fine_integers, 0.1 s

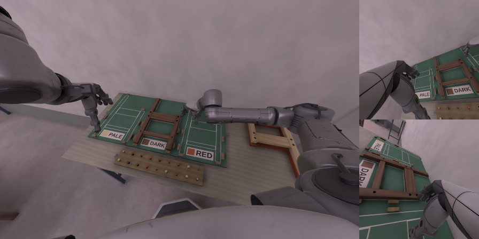R 582 -153 92, 0 0 -100, 84 54 -1, 79, tips 11 3 134, 25 99 135, 6 99 135, -11 99 132. L 446 189 341, 0 0 -100, -100 0 0, 104, tips 9 10 133, 25 -112 135, 6 -113 135, -11 -113 131. Base. Camera 132 -13 637, 63 -11 -77, -17 -98 0
58185,-15306,9152,-15042,-27565,92,7940,1085,322,13368,2508,9869,13543,605,9896,13517,-1146,9931,13153,44621,18946,34072,22193,-22189,-7,10370,877,993,13309,2491,-11246,13485,649,-11257,13531,-1139,-11318,13131,0,0,0

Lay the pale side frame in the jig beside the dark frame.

55199,-20357,9178,-11540,-29122,145,7901,1060,284,13370,2435,9873,13545,601,9877,13515,-1169,9919,13154,44613,18901,34092,22208,-22196,-30,10370,877,993,13309,2492,-11246,13485,649,-11257,13531,-1139,-11318,13131,2,2,2
